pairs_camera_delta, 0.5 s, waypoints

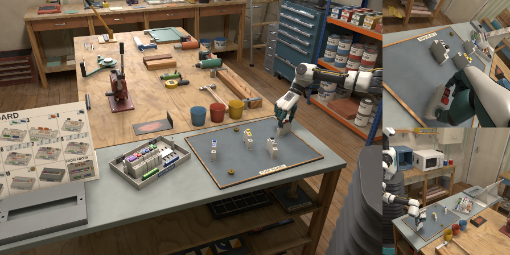R 420 -21 1417, 1 84 53, -81 32 -50, 30, tips 15 15 124, 14 77 126, 7 43 74, -10 40 66, -21 39 59. Base. Camera 812, -1 -85 -53

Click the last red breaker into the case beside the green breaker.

position x=+0 y=+0 z=+0 grip=-20 thumb thumb_x=+1 thumb_y=+15 thumb_z=-2 index index_x=+2 index_y=-17 index_z=-3 middle middle_x=+0 middle_y=+0 middle_z=-3 ring ring_x=+0 ring_y=+0 ring_z=-3 little little_x=+0 little_y=+0 little_z=-2 | base forward=+0 left=+0 turn_left=+0.0
